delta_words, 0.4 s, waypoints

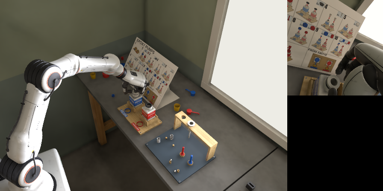R -52 985 1086, -1 100 6, 97 -1 26, 25, tips 24 34 155, 24 97 156, 9 63 94, -14 59 82, -31 58 75. Base. Camera 1942, -1 68 73, 100 1 0

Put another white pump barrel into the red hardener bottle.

R up 2 near 1 open 3t500497500i500503500m500499511r500498511l500498507
